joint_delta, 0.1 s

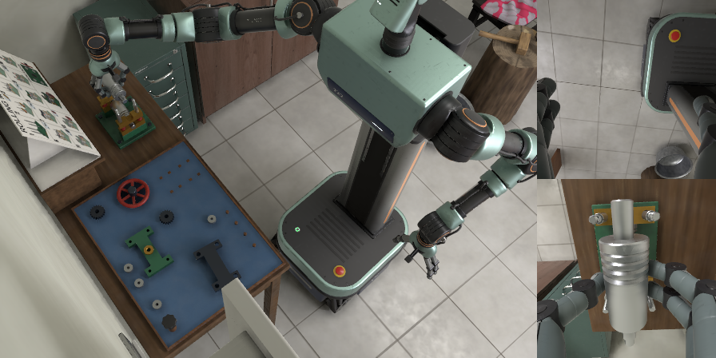R joints 35 52 61 43 -105 -18, 489 -628 1000, 0 2 -100, 100 -8 0, 33, tips 0 -26 145, 12 24 146, -12 24 146. L joints -57 21 118 13 -60 101, 93 309 714, 0 0 -100, 0 -100 0, 126, tips 0 75 145, 12 -74 147, -12 -74 147. Torso joints 772. Base. Camera 882 443 2446, -32 -33 -89, -74 67 2

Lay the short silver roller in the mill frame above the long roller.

R490496500497512501485t500521492i500484495m500485495 L500501499501501500500
